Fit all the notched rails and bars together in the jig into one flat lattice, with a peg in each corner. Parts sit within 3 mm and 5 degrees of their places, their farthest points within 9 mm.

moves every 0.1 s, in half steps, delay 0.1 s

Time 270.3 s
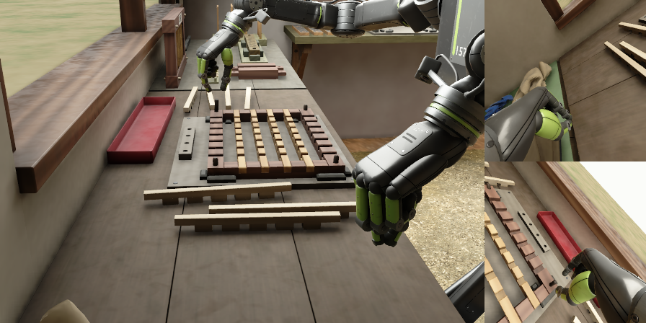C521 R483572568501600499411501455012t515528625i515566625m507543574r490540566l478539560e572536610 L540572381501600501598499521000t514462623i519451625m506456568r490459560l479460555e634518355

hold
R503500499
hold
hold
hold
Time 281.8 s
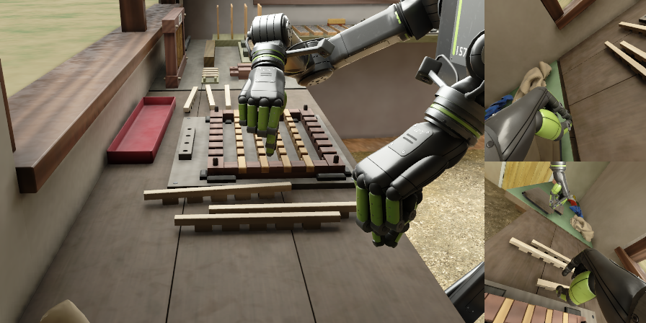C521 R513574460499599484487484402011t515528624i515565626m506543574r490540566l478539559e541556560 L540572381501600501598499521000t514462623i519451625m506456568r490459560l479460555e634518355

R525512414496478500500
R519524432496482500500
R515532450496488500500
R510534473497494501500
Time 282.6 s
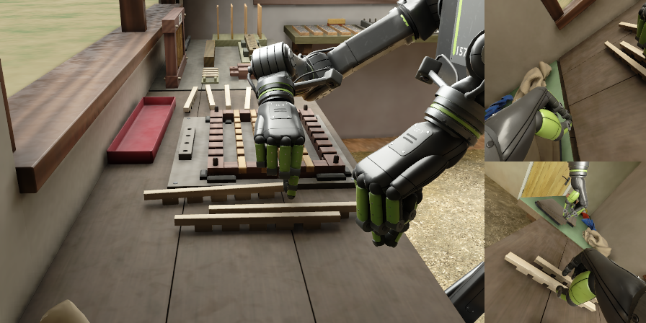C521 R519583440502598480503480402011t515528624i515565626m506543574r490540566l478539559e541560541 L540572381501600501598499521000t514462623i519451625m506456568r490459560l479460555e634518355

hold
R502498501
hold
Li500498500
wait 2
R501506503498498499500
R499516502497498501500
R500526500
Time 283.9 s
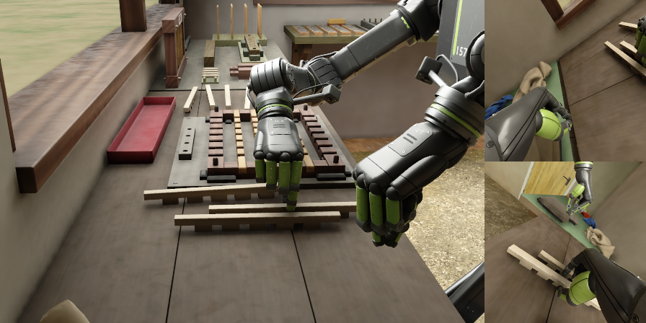C521 R519590439502598479504479402011t515528624i515565626m506543574r490540566l478539559e543563541 L540572381501600502598499521000t514462623i519451625m506456568r490459560l479460555e634518355

hold
R501498503
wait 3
Rt500505500i500494500
hold
Ri500494500
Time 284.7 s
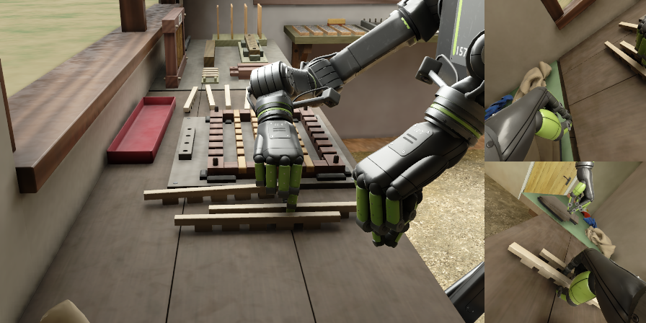C521 R519591439502598479504479402010t515529624i515565626m506543574r490540566l478539559e543563541 L540572381501600502598499521000t514462623i519451625m506456568r490459560l479460555e634518355

Rt500504500i501493500
Rt500504500i500498499
Rt500502499i501496498
R502498501t501507498i502491497m500500498r500500498l501500499
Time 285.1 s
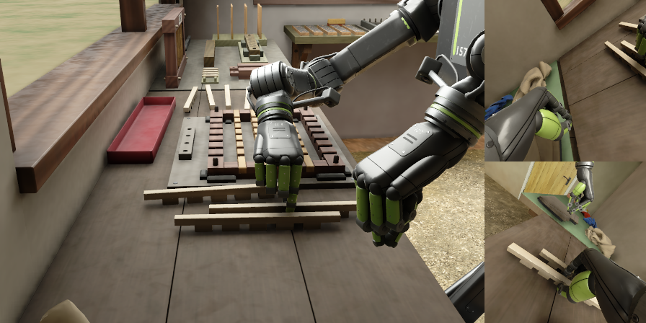C521 R519591439502598479504479402003t515533625i515559626m506543574r490540566l478539559e543563541 L540572381501600502598499521000t514462623i519451625m506456568r490459560l479460555e634518355

Rt501511496i502487496m500500497r500500497l501500497
R502490501t501513496i502487496m500500497
R501478503m500500497r500500497l501500497
R501458506m500500497r500500497l501500497
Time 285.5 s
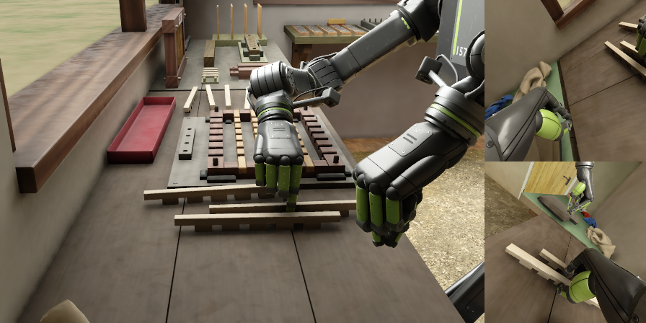C521 R519591439502598479504479402002t515533624i516557625m506544571r490540564l479539557e543563541 L540572381501600502598499521000t514462623i519451625m506456568r490459560l479460555e634518355

R502436508t502513496m500500497r500500497
R501426524m500500497r500500497l500500498e479466518
R498432553m500500497r500500497l500500498
R497452581
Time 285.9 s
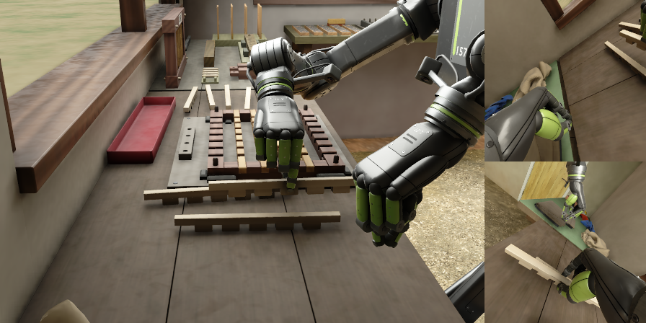C521 R519579441501598479504479402002t515534624i516557625m507544568r491540560l479539554e540558542 L540572381501600502598499521000t514462623i519451625m506456568r490459560l479460555e634518355

R497474599m500500497r500501498l500501498
R496488608
R495496610
R497500607m500501498r499501499l500501499
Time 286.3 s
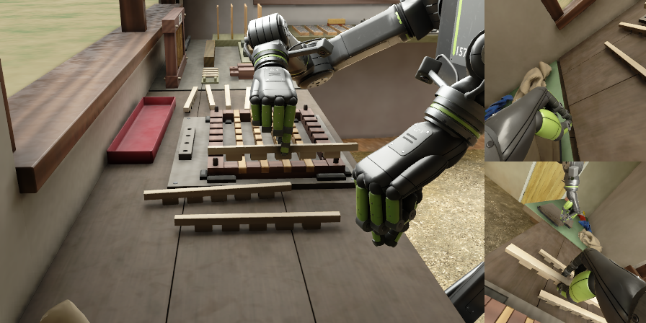C521 R517573461501598479504479402002t515534624i516557625m507544565r491541558l479540552e541557559 L540572381501600502598499521000t514462623i519451625m506456568r490459560l479460555e634518355

R497504599
R497506588500502500500
R497514576r500501499l500501500
R499520558
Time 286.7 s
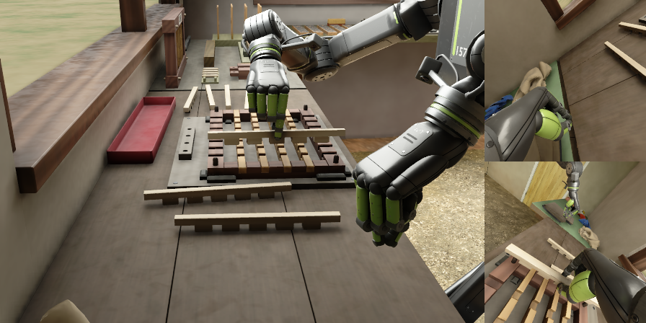C521 R516573482501598479503479402003t515534624i516557625m507545563r490542557l478541551e548556576 L540572381501600502598499521000t514462623i519451625m506456568r490459560l479460555e634518355

R499522535503500499500
R501516517
R500508507
hold
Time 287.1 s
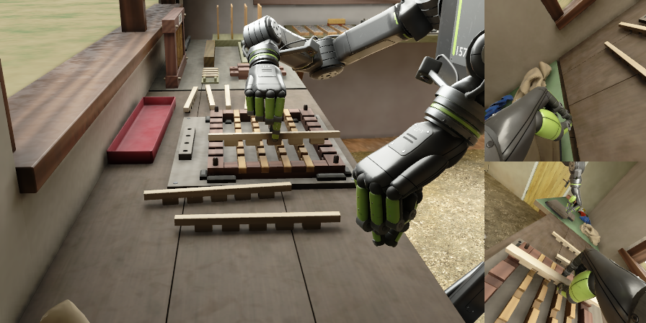C521 R515578490501598480503480402003t515534624i516557625m507545563r490542556l478542551e552557582 L540572381501600501598499521000t514462623i519451625m506456568r490459560l479460555e634518355

hold
R502498501
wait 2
R501502498506500501500
R501508498512502500500
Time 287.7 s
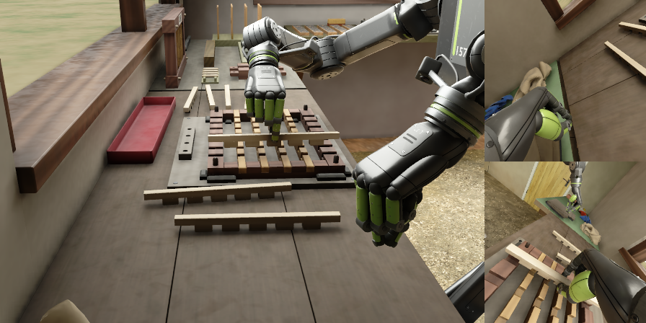C521 R515578490501598480503480402003t515534624i516557625m507545563r490542556l478542551e552557582 L540572381501600501598499521000t514462623i519451625m506456568r490459560l479460555e634518355

R500510496514504500500
R500510496516502501500
R501506498
R502506501
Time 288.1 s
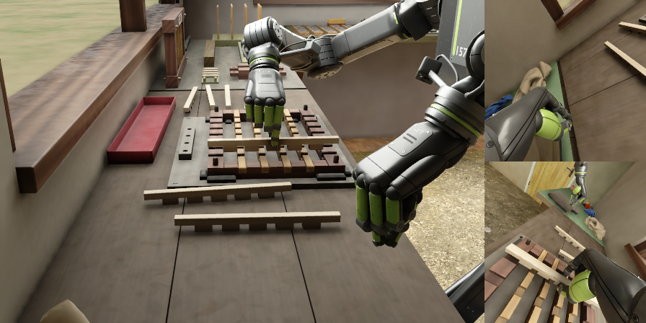C521 R515581489501599490501490401003t515534624i516557625m507545563r490542556l478542551e549556579 L540572381501600501598499521000t514462623i519451625m506456568r490459560l479460555e634518355

R502504504500502500500 Li500498500
hold
hold
hold
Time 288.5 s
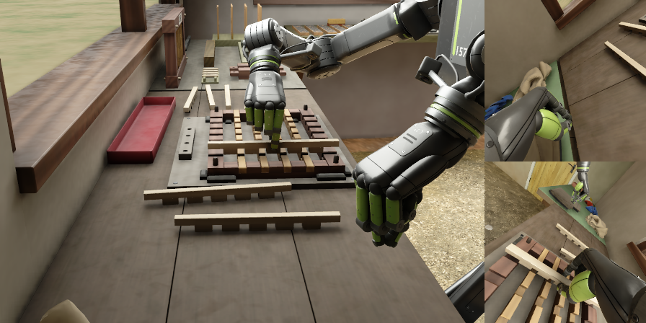C521 R515582490500600491501491400003t515534624i516557625m507545563r490542556l478542551e549556579 L540572381501600501598499521000t514462623i519451625m506456568r490459560l479460555e634518355

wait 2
R501500503
R501508503t503514496r500501499
R502514501
R502516501
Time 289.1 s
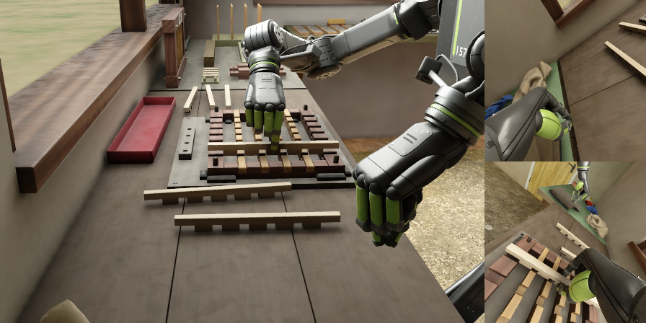C521 R515583490501600491501491400003t516534624i516558626m507545563r490543556l478542551e549556579 L540572381501600501598499521000t514462623i519451625m506456568r490459560l479460555e634518355

R502516501
R502510501
hold
hold
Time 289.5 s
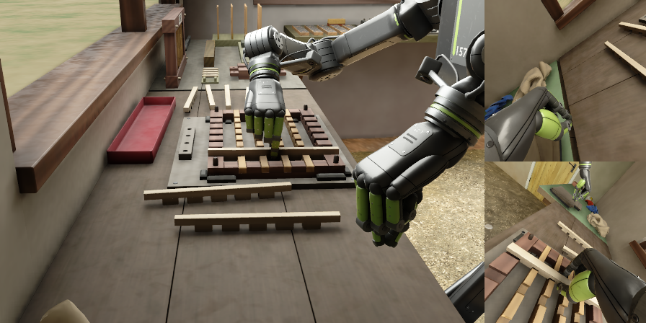C521 R515586489500600491501491400003t516534624i516558626m507545563r490543556l478542551e550558579 L540572381501600501598499521000t514462623i519451625m506456568r490459560l479460555e634518355

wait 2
R501494503503496499500
R501488503504494500500
R502486501
R502486501
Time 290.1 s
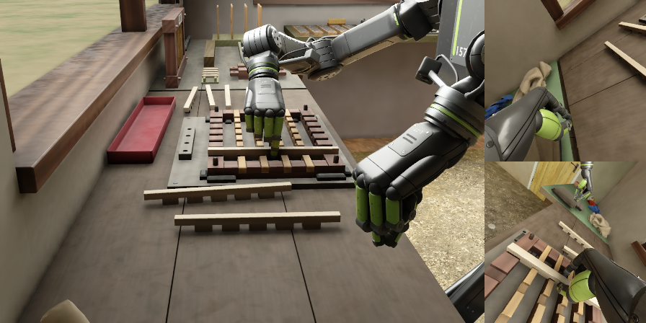C521 R515585490501600493503493400003t516534624i516558626m507545563r490543556l478542551e549557578 L540572381501600502598499521000t514462623i519451625m506456568r490459560l479460555e634518355

R502492501
R502498501
R502504501
R501508503
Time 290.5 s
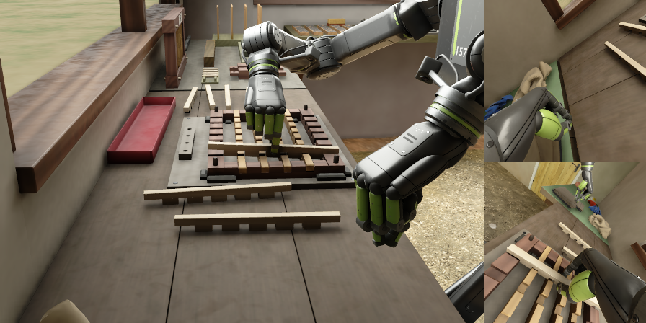C521 R515584490500600493503493400003t516534624i516558626m507545563r490543556l478542551e549556578 L540572381501600501598499521000t514462623i519451625m506456568r490459560l479460555e634518355

R501510503
R502510501 Li500498500
R503506502
hold
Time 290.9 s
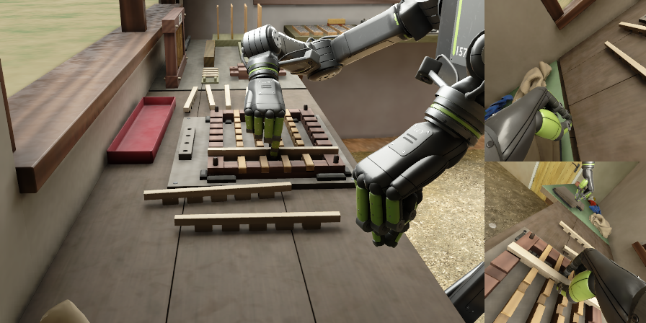C521 R515586489500600493503493400003t516534624i516557626m507545563r490543556l478542551e549557578 L540572381501600501598499521000t514462623i519451625m506456568r490459560l479460555e634518355

hold
R502504501501500498500
hold
hold
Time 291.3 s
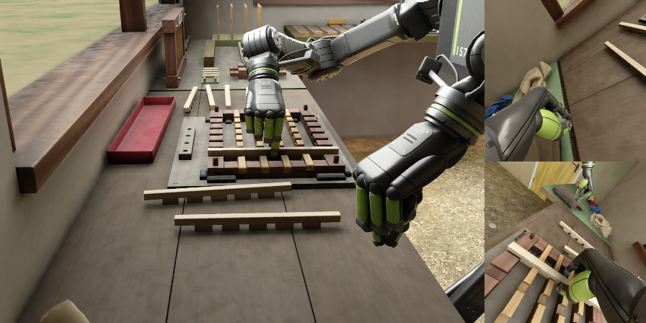C521 R515586489501600493503493400003t516534624i516557626m507545563r490543556l478542551e549557578 L540572381501600501598499521000t514462623i519451625m506456568r490459560l479460555e634518355

R502494501502498501500
R502488501503496499500t501513495
R502486501
R502488501
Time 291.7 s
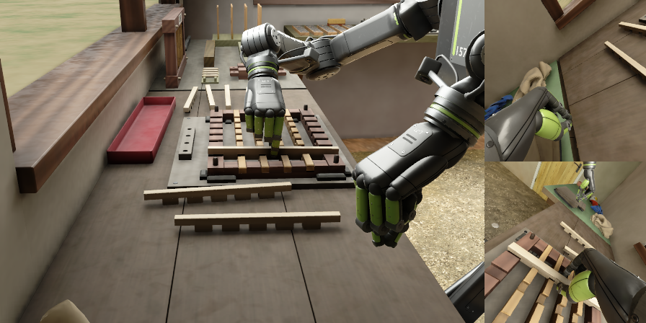C521 R515585489501600495505494400003t516534624i516558626m507545563r490543556l478542551e549557578 L540572381501600502598499521000t514462623i519451625m506456568r490459560l479460555e634518355

hold
R501498503
R501504503
R501508503
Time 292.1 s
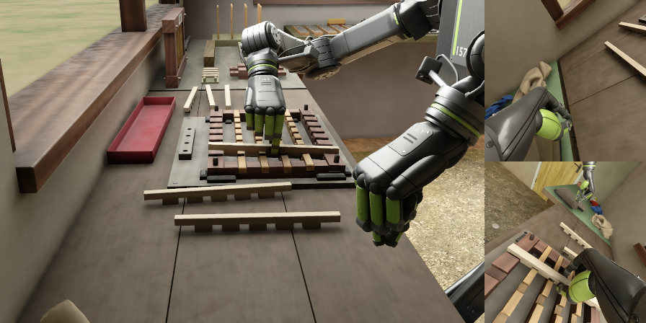C521 R515584489501600494505494400003t516534624i516558626m507545563r490543556l478542551e548556577 L540572381501600501598499521000t514462623i519451625m506456568r490459560l479460555e634518355

R501508503
R502508501
hold
hold
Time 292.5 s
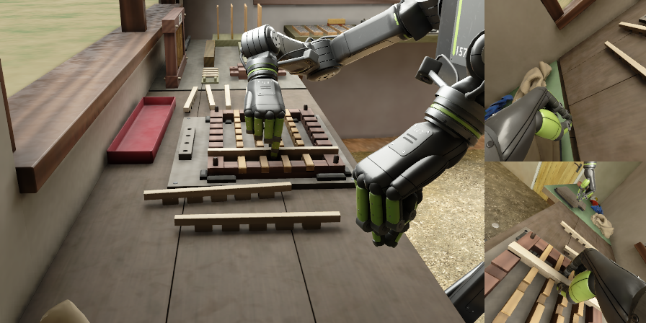C521 R515586489501600494505494400003t516534624i516558626m507545563r490543556l478542551e549557578 L540572381501600501598499521000t514462623i519451625m506456568r490459560l479460555e634518355

hold
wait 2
R502502504497498501500t501519494i503483494
R502500504t501520493i503482493
R502502504497498501500
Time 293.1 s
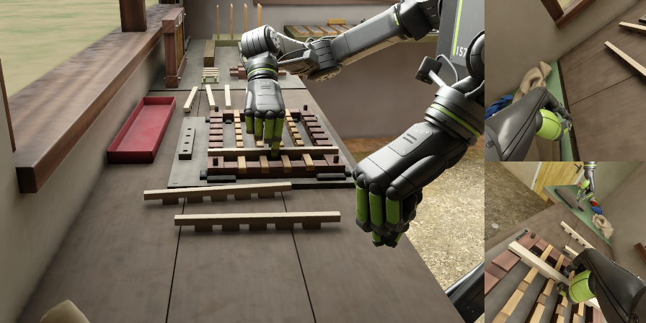C521 R515586490501600493506493400002t516535624i517558626m507545563r490543556l478542551e549557578 L540572381501600502598499521000t514462623i519451625m506456568r490459560l479460555e634518355

R502506501i502480492
R502508501
R502510501
hold
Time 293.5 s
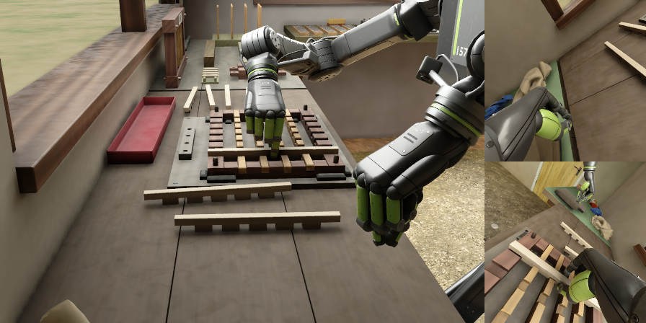C521 R515586489501600492506492401002t516535624i516558626m507545563r490543556l478542551e549558578 L540572381501600501598499521000t514462623i519451625m506456568r490459560l479460555e634518355

R501510503
hold
hold
Li500498500
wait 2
R501506503500500500500
R501502503e500494504
R501504503
R501508503
R502512504
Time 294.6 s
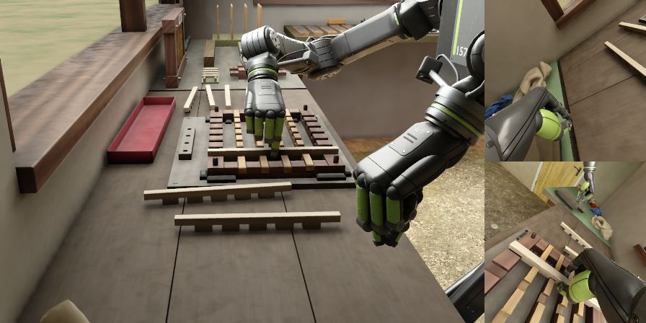C521 R515586490501600492506492401002t516535624i516558626m507545563r490543556l478542551e549557579 L540572381501600501598499521000t514462623i519451625m506456568r490459560l479460555e634518355

R501516503
R501516503
hold
hold
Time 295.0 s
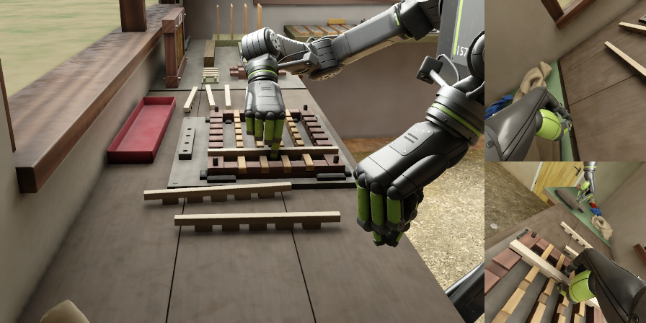C521 R515587490500600492506492401002t516535624i516558626m507545563r490543556l478542551e550557579 L540572381501600501598499521000t514462623i519451625m506456568r490459560l479460555e634518355

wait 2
R502500501500502500500t501517494i503482493
R502490501498506499500t501515495i503484494
R502480501498506499500
R503472499500506500500t501514495i503485494
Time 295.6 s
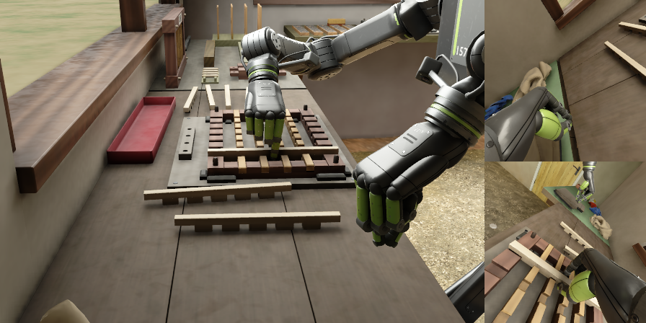C521 R515586490501600491504491400002t516534624i516558626m507545563r490543556l478542551e550557579 L540572381501600502598499521000t514462623i519451625m506456568r490459560l479460555e634518355

R503466499i502486495
R503464499t501513496
R504474500i502487496
R504488500
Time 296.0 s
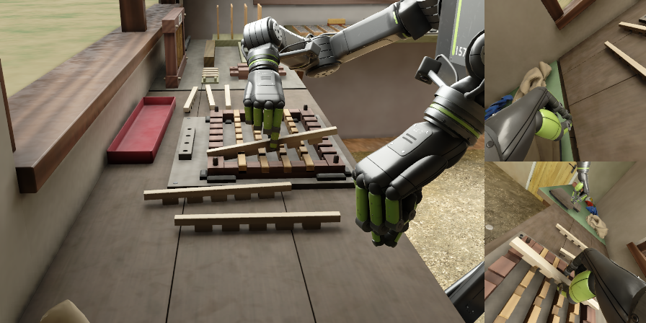C521 R514580489500600492501492400002t514534624i516558626m507545563r490543556l478542551e548555579 L540572381501600501598499521000t514462623i519451625m506456568r490459560l479460555e634518355

hold
hold
hold
R508498503499500506500
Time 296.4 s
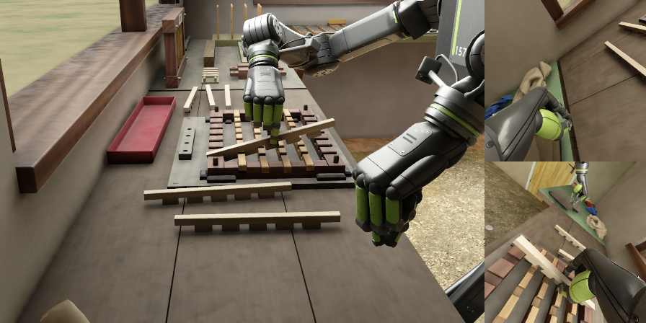C521 R514579489500600492501492400002t514534624i517558626m507545563r490543556l478542551e548554579 L540572381501600501598499521000t514462623i519451625m506456568r490459560l479460555e634518355

R510500504498500515500
R511502502497500517500 Li500498500
R511502502497500517500t504513496i501487495
R510504504498498518500
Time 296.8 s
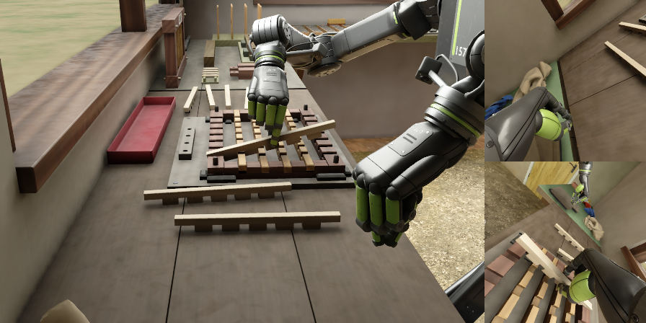C521 R515580489491599490502490401002t514534624i517558626m507545563r490543556l478542551e550555581 L540572381501600501598499521000t514462623i519451625m506456568r490459560l479460555e634518355

R510504504498498518500
R510504504498500518500
R510506504498500515500
R508508503498500511500
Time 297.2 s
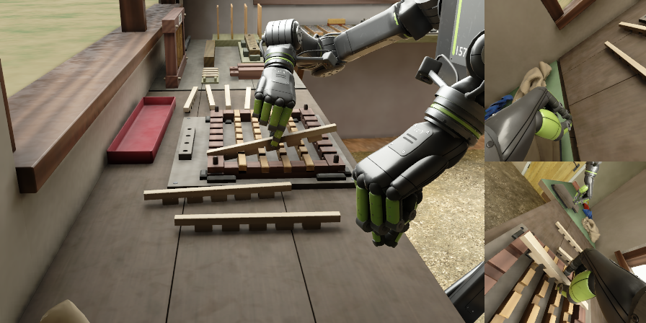C521 R515581490478597488503489401002t514534624i516558626m507545563r490543556l478542551e553556584 L540572381501600502598499521000t514462623i519451625m506456568r490459560l479460555e634518355

R506510501
R505514503
R503518502
R501518503
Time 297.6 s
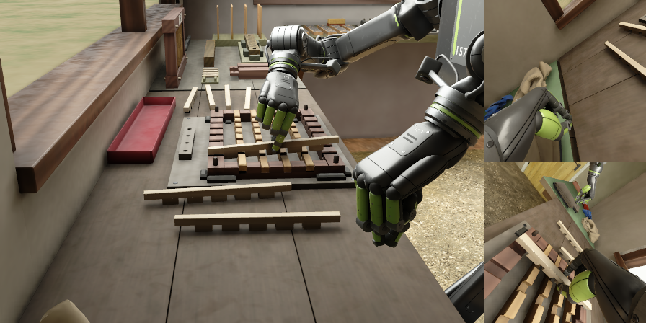C521 R516583490475596487504488401002t515534624i516558626m507545563r490543556l478542551e555557586 L540572381501600501598499521000t514462623i519451625m506456568r490459560l479460555e634518355

R501516503
R501510503
hold
hold
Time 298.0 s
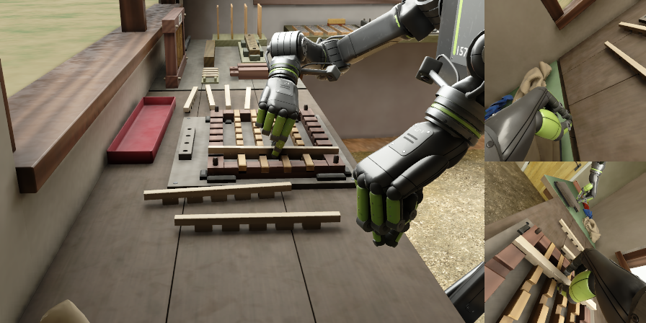C521 R516586490475596487504488401002t515534624i516558626m507545563r490543556l478542551e556558586 L540572381501600502598499521000t514462623i519451625m506456568r490459560l479460555e634518355

hold
hold
R501502503504500498500t504518493i503482493
R499500502506500494500t504519493i503481492
R499502502
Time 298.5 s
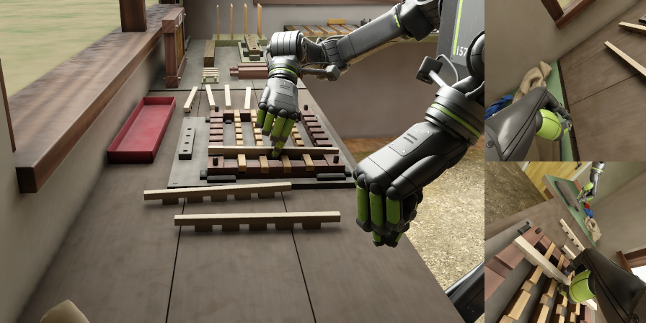C521 R516586490476596489504489401002t515535624i516558626m507545563r490543556l478542551e555558586 L540572381501600501598499521000t514462623i519451625m506456568r490459560l479460555e634518355

R502506501t504519493 Li500498500
R501510503
R501512503
R503510502
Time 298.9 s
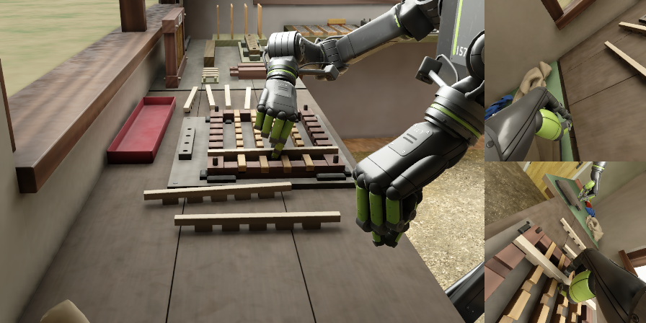C521 R516587490477597490504490401002t515535624i516558626m507545563r490543556l478542551e555558585 L540572381501600501598499521000t514462623i519451625m506456568r490459560l479460555e634518355

hold
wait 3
R502504504
R501502506500500500500
R501504506
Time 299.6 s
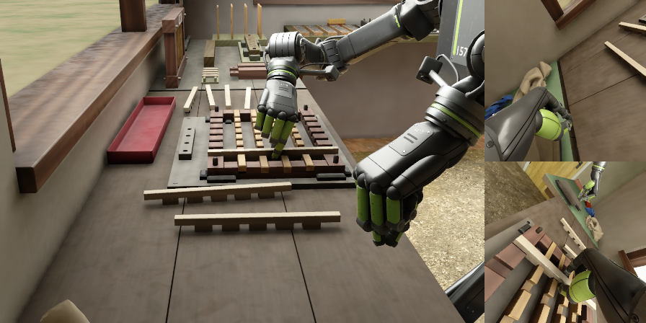C521 R516587490477597489504490401002t515535624i516558626m507545563r490543556l478542551e555558585 L540572381501600501598499521000t514462623i519451625m506456568r490459560l479460555e634518355

R502508504
R502512504
R502516501
Li500498500
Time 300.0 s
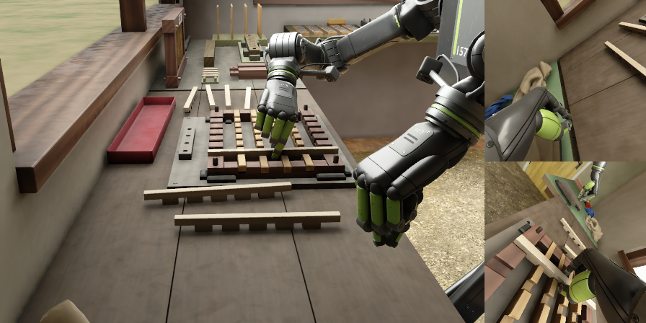C521 R516587490476596489504490401001t515535624i516558626m507545563r490543556l478542551e555559585 L540572381501600502598499521000t514462623i519451625m506456568r490459560l479460555e634518355

hold
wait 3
R502504501t502510497i501490497
R502500501500500500500t500499500i500499500
R502498501t500498500i500502500
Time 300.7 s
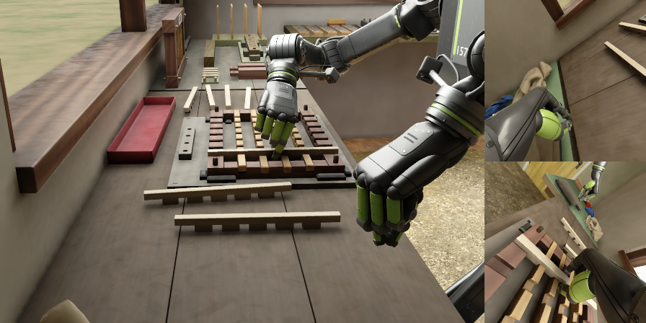C521 R516587490476596489504490401002t515535624i516558626m507545563r490543556l478542551e555559585 L540572381501600501598499521000t514462623i519451625m506456568r490459560l479460555e634518355

Rt500496500i499504500
Rt500493500i499509499m500500502r500499502l500499501
R501494503t500492500i499509499m500497504r500497503l500500503 Li500498500
R501474503t500496501i500505500m500500505r500499505l500499504
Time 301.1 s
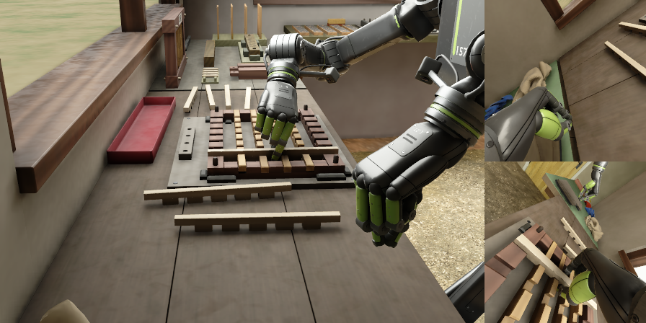C521 R516587490476596489504490401009t515530624i515563626m507545563r490543556l478542551e555559585 L540572381501600502598499521000t514462623i519451625m506456568r490459560l479460555e634518355

R502456501499500497500m500498506r500499503
R499462494504500486500t500501500m499500507r500501505l501498505
R495478490511500474500r500499505l501498503
R491488487516500467500r500499505l501499503
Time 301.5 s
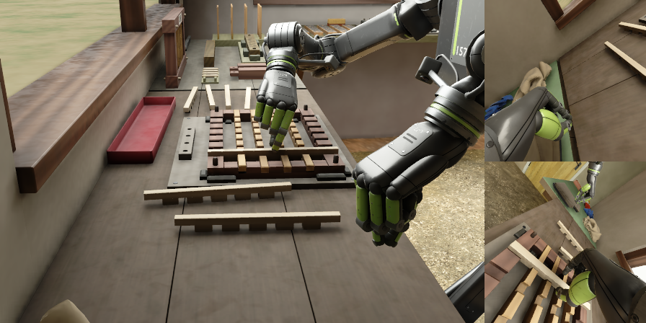C521 R516581489480598490503491400014t515526625i515568626m507543570r490541561l478540556e552556583 L540572381501600501598499521000t514462623i519451625m506456568r490459560l479460555e634518355

R492488486513500468500m500501502r500500502l500500502
R499492483508500479500r500500501
R502498482l500500501
R502502489
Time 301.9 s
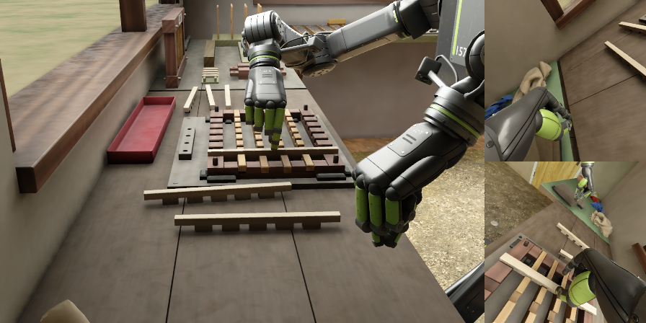C521 R515580486501600500502500400014t515527624i515568626m506543574r490541566l478539559e545553573 L540572381501600502598499521000t514462623i519451625m506456568r490459560l479460555e634518355

R502506497
R502510501
R501512503
R502510504
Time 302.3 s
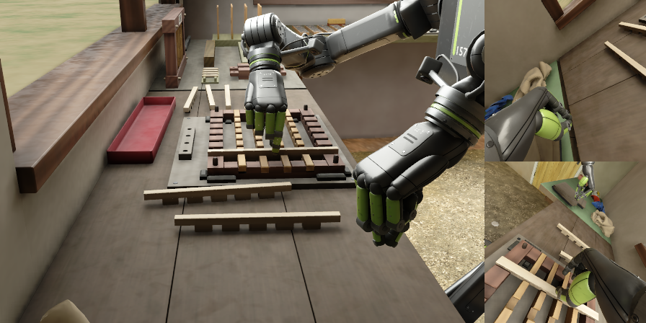C521 R515581484501600500502500400014t515527624i515568626m506544574r490540566l479539560e544554572 L540572381501600501598499521000t514462623i519451625m506456568r490459560l479460555e634518355

R502506504
R503508502
R502512501t501499501
R501514503
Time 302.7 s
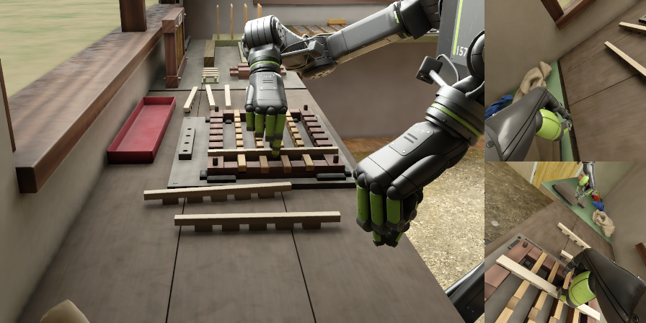C521 R515582484501600500502500400014t514527624i515568626m506544574r490540566l479539560e544555572 L540572381501600501598499521000t514462623i519451625m506456568r490459560l479460555e634518355

R502518504
R502522504
R501526503
R502530504
